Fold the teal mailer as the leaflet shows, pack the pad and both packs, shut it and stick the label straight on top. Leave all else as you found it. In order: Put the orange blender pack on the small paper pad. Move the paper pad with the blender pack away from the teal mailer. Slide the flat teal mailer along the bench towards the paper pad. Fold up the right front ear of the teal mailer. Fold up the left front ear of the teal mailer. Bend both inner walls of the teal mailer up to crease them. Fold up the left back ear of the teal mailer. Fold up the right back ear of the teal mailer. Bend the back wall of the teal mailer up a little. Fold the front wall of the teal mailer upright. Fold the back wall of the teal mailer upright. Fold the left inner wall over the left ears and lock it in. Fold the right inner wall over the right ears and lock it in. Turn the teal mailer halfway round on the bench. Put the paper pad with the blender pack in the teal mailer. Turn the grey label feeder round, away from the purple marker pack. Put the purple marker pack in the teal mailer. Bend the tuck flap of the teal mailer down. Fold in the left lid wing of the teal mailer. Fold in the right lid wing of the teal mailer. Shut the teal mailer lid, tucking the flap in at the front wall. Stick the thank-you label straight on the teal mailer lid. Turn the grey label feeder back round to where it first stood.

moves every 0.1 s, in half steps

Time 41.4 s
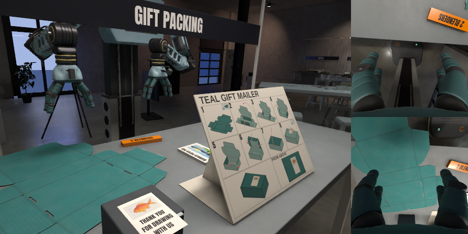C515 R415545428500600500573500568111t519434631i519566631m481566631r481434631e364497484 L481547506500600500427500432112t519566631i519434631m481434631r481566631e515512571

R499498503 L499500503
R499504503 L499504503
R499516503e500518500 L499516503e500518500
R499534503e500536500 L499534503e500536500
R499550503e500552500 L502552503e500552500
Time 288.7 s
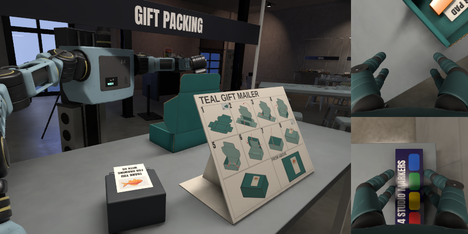C515 R455585293532587461422500437053t519465631i519534631m481536631r481463631e400526380 L542562517526596487405527512088t519552631i519448631m481448631r481552631e505514597

Ri500497499m500495499
Rt500505499i500492499m500490499r500510499
Rt500507499i500489498m500486498r500514498
Rt500506499
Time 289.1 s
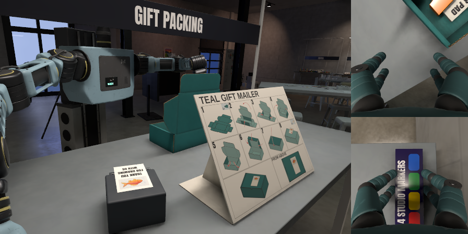C515 R455585293532587461423500437040t519471630i519528630m481534631r481464631e400526380 L542562517526596487405527512088t519552631i519448631m481448631r481552631e505514597

Rt500497501i500504501m500498500r500504500
Rt500495501m500497500r500505500
hold
Rr500506500
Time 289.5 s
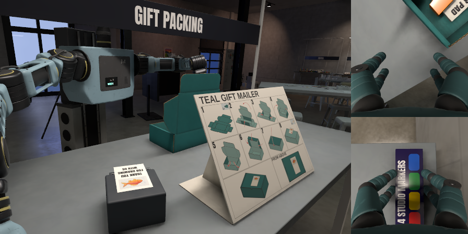C515 R455585293532587461422500437045t519469631i519530631m481535631r481465631e400526380 L542562517526596487405527512088t519552631i519448631m481448631r481552631e505514597

Rm500495500r500507500
Rm500494500r500508500
hold
Rm500493499r500508499
Rm500492499r500509499
R498500501m500491499
Rr500510499
Rm500490499
Rm500490498r500511498
Rr500512498
R498496501m500489498
R498490501r500513498e500492500
R498478501m500488498e499486496
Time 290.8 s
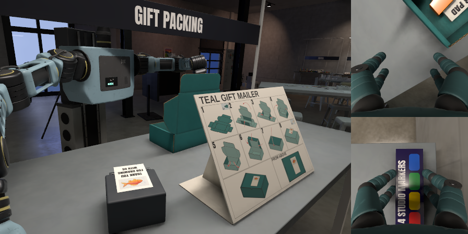C515 R455585293532587461422500437047t519468631i519531631m481535631r481466631e400526380 L542562517526596487405527512088t519552631i519448631m481448631r481552631e505514597

R499464503
R501446504m500487498r500514498
R499434503r500514497
R498448504m500486498r500515497
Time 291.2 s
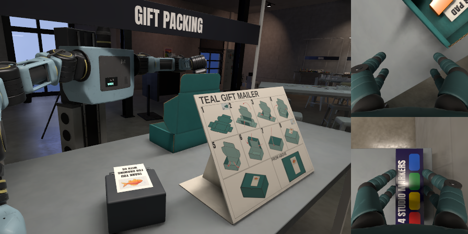C515 R455578292532586461422500437047t519468631i519531631m481534631r481466631e398523379 L542561517526596487405527512088t519552631i519448631m481448631r481552631e505514597

hold
R499490503m500485498r500515497
hold
Rm500484497r500516497
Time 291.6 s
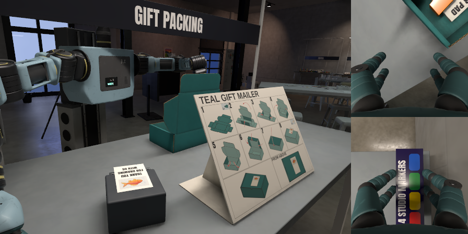C515 R455574292532586461423500437047t519468631i519531631m481535631r481466631e397522379 L542561517526596487405527512088t519552631i519448631m481448631r481552631e505514597

hold
R499496506m500483497r500516497
R506486513501496502500
R516470523501492502500m500482497r500517497
R529446543503484505500
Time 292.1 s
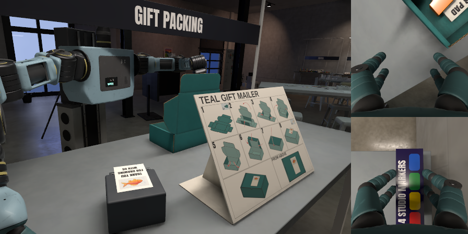C515 R456573294532587462424500435047t519468631i519531631m481535631r481466631e397521379 L542561517526596487405527512088t519552631i519448631m481448631r481552631e505514597

R542430563502476506500m500481497
R551428586503470508500r500518497
R553438604504466507500m500481496r500518496
R553458621504464507500m500480496r500519496
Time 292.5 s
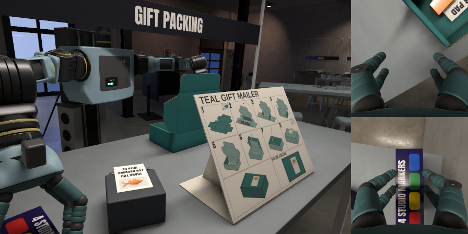C515 R464562306534589468434498424047t519468631i519531631m481534631r481466631e392518379 L542562517526596487405527512088t519552631i519448631m481448631r481552631e505514597

R552474631504462507500
R549486638504460507500
R549488641506460506500m500479496r500520496
R549490641506460506500m500479495
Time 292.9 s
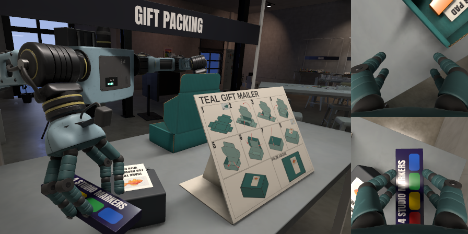C515 R473558329536590477453497412047t519468631i519531631m481534631r481466631e387517380 L542562517526596487405527512088t519552631i519448631m481448631r481552631e505514597

R548490639506462506500
R547490635506462506500m500478495r500521496e509496496
R544490627505464504500
R536492604505470504500r500522495
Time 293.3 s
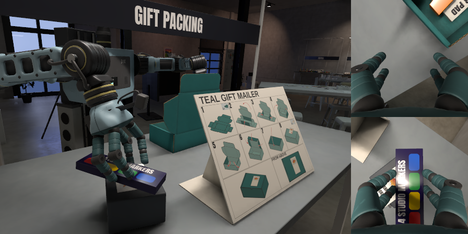C515 R481557352537592487473498404047t519468631i519531631m481534631r481466631e388517380 L542562517526596487405527512088t519552631i519448631m481448631r481552631e505514597

R525496577504478502500m500478495
R515496543m500477495
Rr500523495
Rm500477494
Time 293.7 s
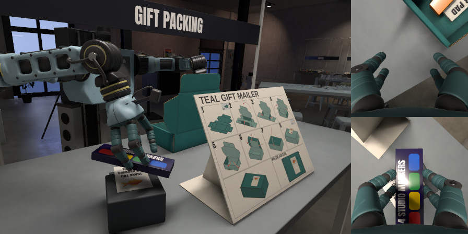C515 R485557361537593492483499402047t519468631i519531631m481534631r481466631e390517379 L542562517526596487405527512088t519552631i519448631m481448631r481552631e505514597

hold
Rm500476494r500524495
Rr500524494
Rr500525494 B500501500
Rm500476494 B500502499
Rm500475494 B500504498
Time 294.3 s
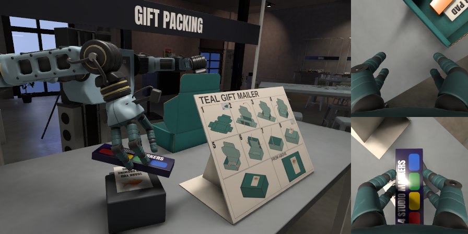C515 R485557362537593493483499402047t519468631i519531631m481533631r481466631e390517380 L542562517526596487405527512088t519552631i519448631m481448631r481552631e505514597

Rr500526494 B501506497
B501507497
Rm500475493r500526493 B501508496
Rm500474493r500527493 B501509496
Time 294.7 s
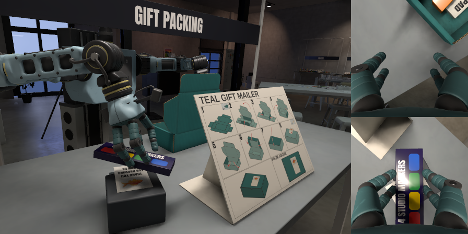C515 R485557364537593492482499402047t519468631i519531631m481533631r481466631e390517382 L544562518526596487405527513088t519552631i519448631m481448631r481552631e507514599

B501511495
B501511495
B501511495
Rm500473493r500528493 B501510495
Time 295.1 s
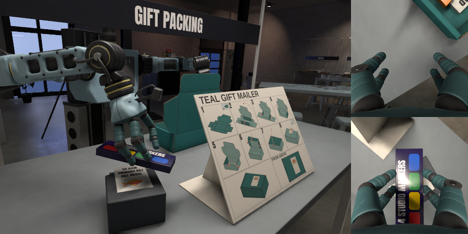C515 R485556367537593492480499402047t519468631i519531631m481533631r481466631e391517386 L546562520526596487405527514088t519552631i519448631m481448631r481552631e511514601

B501510495
Rr500528492 B501510496
Rm500473492r500529492 B501509496
Rm500472492 B501508496
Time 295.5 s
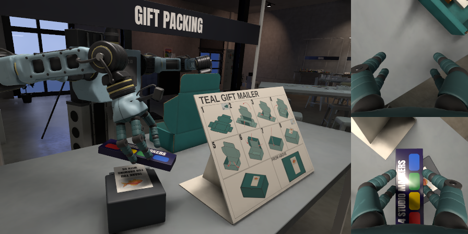C515 R486556369537593491479499402047t519468631i519531631m481533631r481466631e391517390 L548562522525596486405527515088t519552631i519448631m481448631r481552631e514514603

B501507497
B501506498
hold
Rr500530491
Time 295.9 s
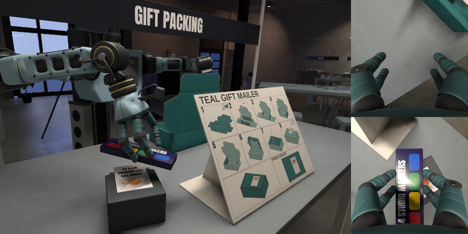C515 R486556370537593491478499402047t519468631i519531631m481533631r481466631e392517392 L550562523525596486405527516088t519552631i519448631m481448631r481552631e516514604

Rm500471492 B500501499
B500502499
Rr500531491 B500504498
Rm500470491 B500505498
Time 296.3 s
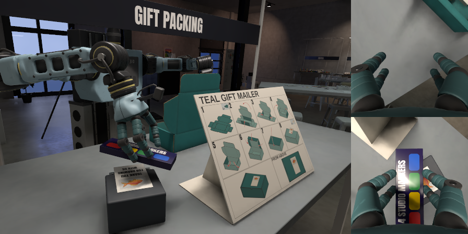C515 R486557370537593491478499402047t519468631i519531631m481533631r481466631e392517393 L550561523525596486405527516088t519552631i519448631m481448631r481552631e517514605

B501507497
B501508497
Rr500532490 B501509496
B501509495
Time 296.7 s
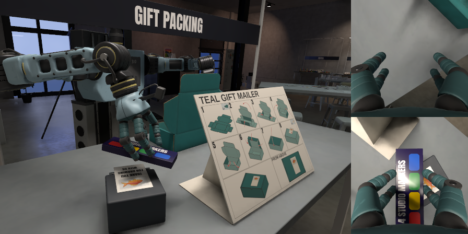C515 R486557373537593491477499403047t519468631i519531631m481533631r481467631e392517395 L552562524525596486405527517088t519552631i519448631m481448631r481552631e520514606

Rm500469491 B501510495
B501511495
B501511495
Rm500469490r500533490 B501511495
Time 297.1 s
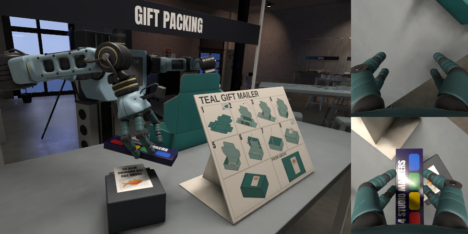C515 R487556375537593490476499403047t519468631i519531631m481533631r481467631e393517399 L554562526525596485406527519088t519552631i519448631m481448631r481552631e523514608

Rr500533489 B501510496
Rm500468490 B501509496
B501508496
Rr500533489 B501507497
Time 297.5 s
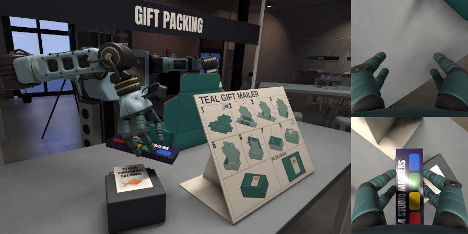C515 R487556377536593490475499403047t519468631i519531631m481533631r481467631e394517403 L556562527525596485406527520088t519552631i519448631m481448631r481552631e527514610

Rr500534489 B501506498
B501504498
Rm500467489
hold
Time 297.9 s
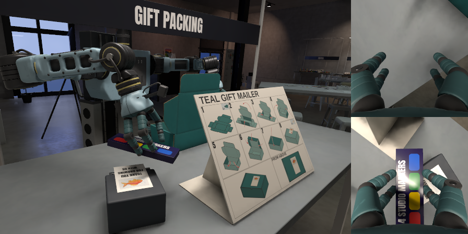C515 R488556378536593489474499403047t519468631i519531631m481533631r481467631e394517404 L558562528525596485406527520088t519552631i519448631m481448631r481552631e528514611

Rr500534488 B500502499
Rm500466489r500535488 B500504498
B500507497
B501508497
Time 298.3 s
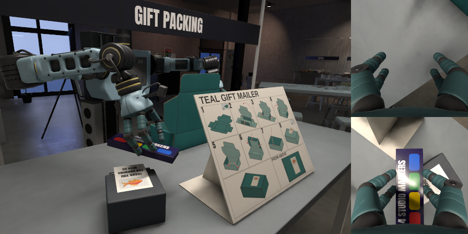C515 R487557379536593489474499404047t519468631i519531631m481533631r481467631e394517406 L558561528525596485406527521088t519552631i519448631m481448631r481552631e529514612

B501510496
Rm500465488 B501510495
B501510495
Rr500536488 B501509496
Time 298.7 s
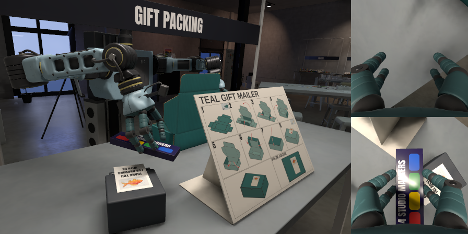C515 R488556382536593489472499404047t519468631i519531631m481533631r481467631e395517409 L561562530524596485406527522088t519552631i519448631m481448631r481552631e533514614

B501508497
B501507497
Rm500464488r500536487
B500502499
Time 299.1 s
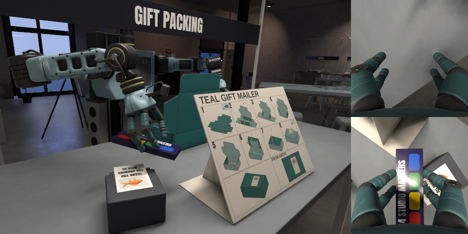C515 R489556384536593488472499404047t519468631i519531631m481533631r481467631e396517412 L563562531524596484406527523088t519552631i519448631m481448631r481552631e535514615

Rm500464487 B500501499
Rr500537487 B499501498
B498502496
Rm500463487 B497503494
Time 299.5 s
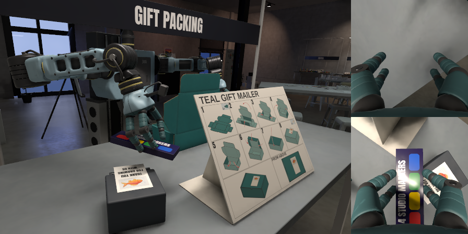C515 R488557383536593488471499404047t519468631i519531631m481533631r481467631e395517413 L562562531524596484407527523088t519552631i519448631m481448631r481552631e536514615

B496505493
B496505492
B495506490
Rm500463486r500538486 B495507489
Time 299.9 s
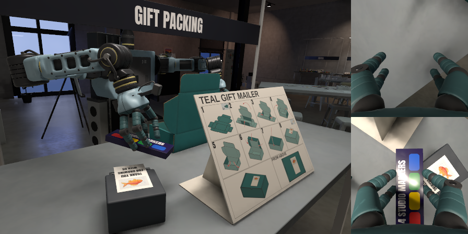C515 R483556385536593487469499405047t519468631i519531631m481533631r481467631e392517416 L562562530524596484407527526088t519552631i519448631m481448631r481552631e537514615

Rm500462486 B494508488
B494508487
B493508486
B493508486
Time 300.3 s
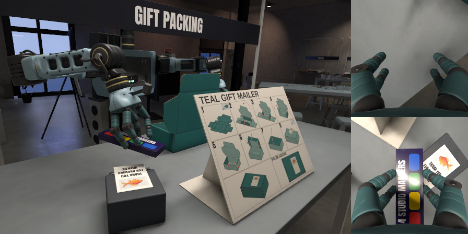C515 R478556387535593486465499406047t519468631i519531631m481533631r481467631e387517422 L561562530523596483408527529088t519552631i519448631m481448631r481552631e540514615

B493508486
B493509486
Rr500539486 B493509486
Rm500461486 B493509486
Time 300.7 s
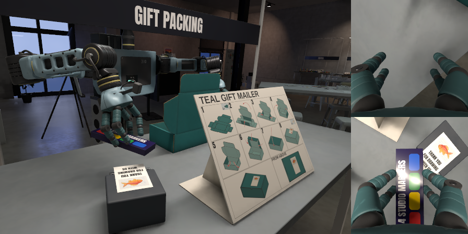C515 R470556390535593485461499408047t519468631i519531631m481533631r481467631e382517428 L560562529522596482410527533088t519552631i519448631m481448631r481552631e542514615

R499498503 B493508487
B494507488
B495506489
B495506489
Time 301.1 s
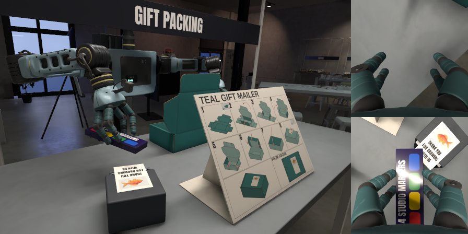C515 R465556393534593483458499409047t519468631i519531631m481533631r481467631e378517434 L559561528522596481411527536088t519552631i519448631m481448631r481552631e544514615

B495506490
B496505492
Rm500460485r500539485 B497504494
B498503496
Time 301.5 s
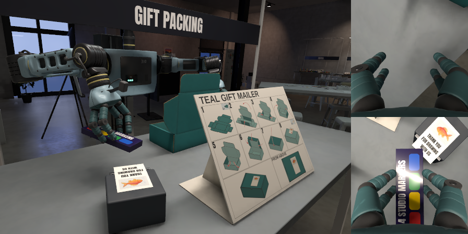C515 R461556395534593483456499410047t519468631i519531631m481533631r481467631e375517438 L559562528521596480412527538088t519552631i519448631m481448631r481552631e546514615

B499502497
Rr500540485
B499500499
B498501498
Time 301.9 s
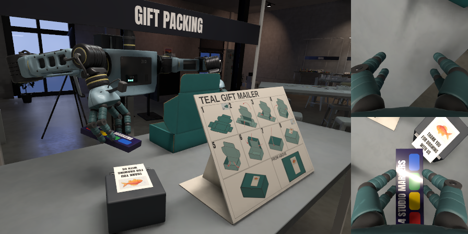C515 R461557395534593483456499410047t519468631i519531631m481533631r481467631e375517439 L559562528521596480412527538088t519552631i519448631m481448631r481552631e546514615

B497503495
B497505493
B496505491
B495506490
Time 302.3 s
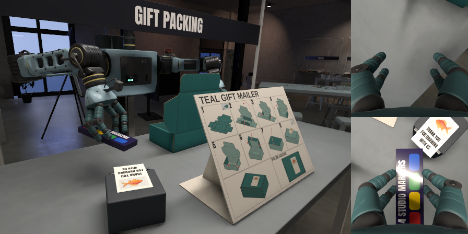C515 R458556396533593482454499411047t519468631i519531631m481533631r481467631e373517442 L559562528521596480412527540088t519552631i519448631m481448631r481552631e547514615

B494507488
B494508487
B494508487
B493508487
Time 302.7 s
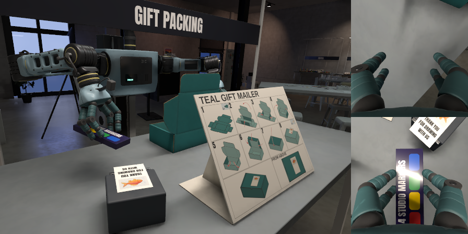C515 R452556400533593481451499413047t519468631i519531631m481533631r481467631e369517448 L558561527520596479414527543088t519552631i519448631m481448631r481552631e550514615

B493509486
B493509486
B493508486
B494507487
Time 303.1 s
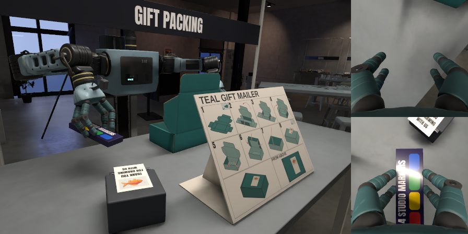C515 R446556404532593479447499415047t519468631i519531631m481533631r481467631e365517455 L557562527519596478416527547088t519552631i519448631m481448631r481552631e552514615

B494507488
B495506490
B496505492
B497504494
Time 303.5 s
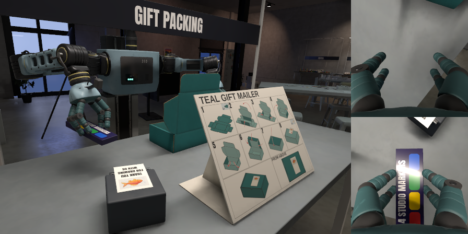C515 R442556406531593478445499416047t519468631i519531631m481533631r481467631e362517460 L556561526519596478417527549088t519552631i519448631m481448631r481552631e554514614

B497503495
hold
hold
hold
